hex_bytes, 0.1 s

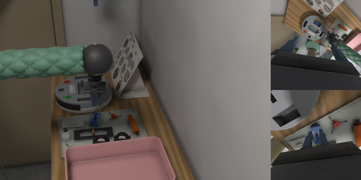R -208 1055 1671, 0 100 1, 100 0 -2, 24. L -230 573 1892, 0 100 0, 50 0 -87, 110. Camera 1921, 0 50 86, 100 0 0

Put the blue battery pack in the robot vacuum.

7617F08457F67FB81FC90800808800800800800000
